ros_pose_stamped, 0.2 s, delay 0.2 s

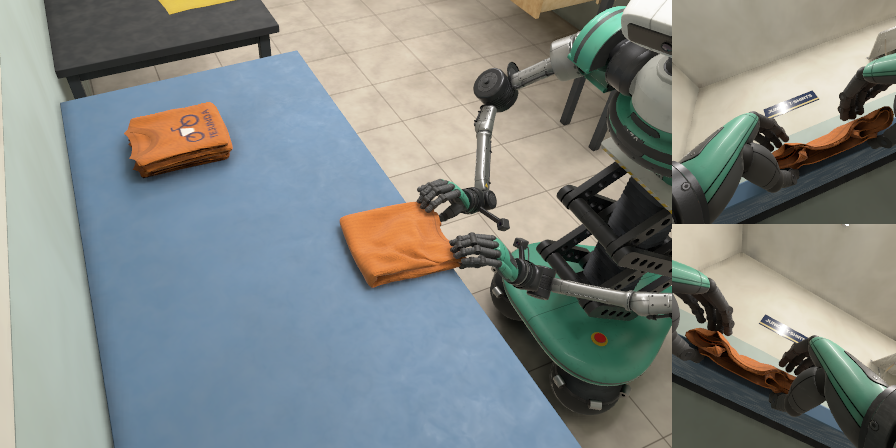R 618 -58 802, 96 27 -9, 9 1 100, 41, tips 15 18 124, 21 74 125, 4 73 126, -12 75 121, -28 90 109. L 618 71 808, 94 -34 -9, -9 1 -100, 42, tips 15 -17 124, 21 -76 126, 4 -74 125, -12 -74 122, -28 -75 109. Base. Camera 1128 727 1753, -23 -64 -73, -94 35 0
right_pose: {position: {x: 0.6182, y: -0.0575, z: 0.8019}, orientation: {x: 0.452, y: 0.584, z: 0.540, w: 0.404}}
right_gripper: {position: 0.0405}
right_thumb: {thumb_x: 0.0152, thumb_y: 0.0179, thumb_z: 0.1242}
right_index: {index_x: 0.0208, index_y: 0.0740, index_z: 0.1254}
right_middle: {middle_x: 0.0043, middle_y: 0.0729, middle_z: 0.1256}
right_ring: {ring_x: -0.0122, ring_y: 0.0747, ring_z: 0.1214}
right_little: {little_x: -0.0279, little_y: 0.0903, little_z: 0.1089}
left_pose: {position: {x: 0.6175, y: 0.0711, z: 0.8077}, orientation: {x: -0.429, y: 0.599, z: -0.559, w: 0.380}}
left_gripper: {position: 0.0424}
left_thumb: {thumb_x: 0.0151, thumb_y: -0.0175, thumb_z: 0.1243}
left_index: {index_x: 0.0211, index_y: -0.0761, index_z: 0.1257}
left_middle: {middle_x: 0.0040, middle_y: -0.0737, middle_z: 0.1252}
left_ring: {ring_x: -0.0122, ring_y: -0.0743, ring_z: 0.1218}
left_little: {little_x: -0.0279, little_y: -0.0746, little_z: 0.1092}
base: {forward: 0.0000, left: 0.0000, turn_left: 0.000}

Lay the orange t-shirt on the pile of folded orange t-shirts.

right_pose: {position: {x: 0.6096, y: -0.0575, z: 0.8100}, orientation: {x: 0.452, y: 0.583, z: 0.540, w: 0.404}}
right_gripper: {position: 0.0273}
right_thumb: {thumb_x: 0.0152, thumb_y: 0.0232, thumb_z: 0.1242}
right_index: {index_x: 0.0208, index_y: 0.0659, index_z: 0.1254}
right_middle: {middle_x: 0.0043, middle_y: 0.0631, middle_z: 0.1257}
right_ring: {ring_x: -0.0122, ring_y: 0.0665, ring_z: 0.1214}
right_little: {little_x: -0.0279, little_y: 0.0905, little_z: 0.1089}
left_pose: {position: {x: 0.6137, y: 0.0708, z: 0.8137}, orientation: {x: -0.429, y: 0.599, z: -0.559, w: 0.381}}
left_gripper: {position: 0.0280}
left_thumb: {thumb_x: 0.0151, thumb_y: -0.0238, thumb_z: 0.1244}
left_index: {index_x: 0.0211, index_y: -0.0659, index_z: 0.1257}
left_middle: {middle_x: 0.0040, middle_y: -0.0655, middle_z: 0.1252}
left_ring: {ring_x: -0.0122, ring_y: -0.0661, ring_z: 0.1218}
left_little: {little_x: -0.0280, little_y: -0.0665, little_z: 0.1092}
